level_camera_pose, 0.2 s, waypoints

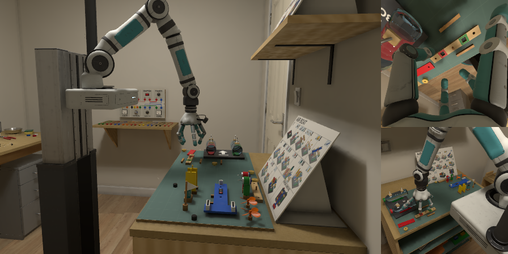R 3 284 1370, 0 100 0, -99 0 13, 73, tips 0 -45 146, 109 -35 133, 26 36 147, -26 36 147, -113 -37 129. Base. Camera 1245, 0 15 99, 100 -1 0
R501571593500600500401500513073t500500500i500500500m500500500r500500500l500500500 B500500500

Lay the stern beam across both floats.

R501575593500600500401500513073t500501500i504499496m499500500r500500499l501501500
